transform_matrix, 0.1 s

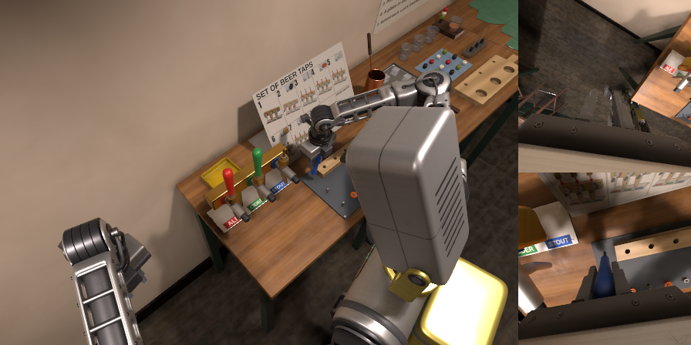R 395 -321 102, 0 0 -100, -24 -97 0, 26. L 460 315 353, 0 0 -100, 0 -100 0, 26. Base. Camera 119 333 1052, 35 -45 -82, -81 -59 -3
right matrix: 0.971 -0.238 -0.001 0.395 -0.238 -0.971 0.000 -0.321 -0.001 0.001 -1.000 0.102; gripper: 0.026
left matrix: 1.000 0.000 0.002 0.460 0.000 -1.000 -0.001 0.315 0.002 0.001 -1.000 0.353; gripper: 0.026
base: 0.000 0.000 0.000

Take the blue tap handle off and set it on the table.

right matrix: 0.971 -0.238 -0.002 0.395 -0.238 -0.971 0.000 -0.321 -0.002 0.000 -1.000 0.099; gripper: 0.000
